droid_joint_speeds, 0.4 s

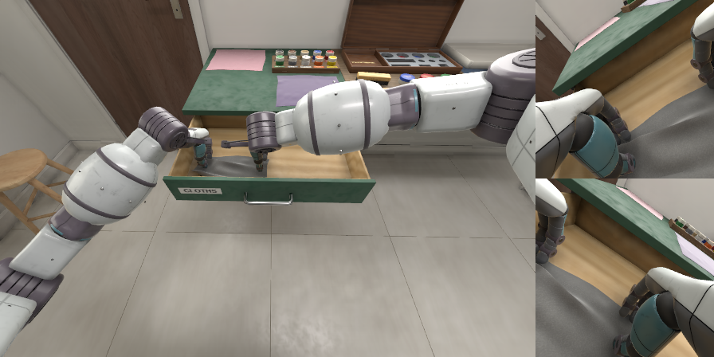R joints 124 26 -109 108 -137 71 -84, 743 37 694, -1 0 -100, 100 0 -1, 32, tips 22 32 153, 30 84 155, 6 85 155. L joints 64 41 -30 113 29 -83 38, 752 238 694, -1 0 -100, -100 0 1, 24, tips 21 -36 153, 30 -80 155, 6 -80 154. Torso joints 281. Base. Camera 252 1 1223, 62 1 -79, 2 -100 0

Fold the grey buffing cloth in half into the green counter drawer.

[0.00, 0.00, 0.00, 0.00, 0.00, 0.00, 0.00, 0.81, -0.001, 0.014, 0.000, 0.000, -0.011, 0.000, 0.000, -0.012, 0.001, 0.00, 0.00, 0.00, 0.00, 0.00, 0.00, 0.00, 0.88, 0.000, -0.015, -0.001, 0.000, 0.013, 0.000, 0.000, 0.011, 0.000, 0.000, 0.000, 0.000, 0.000]
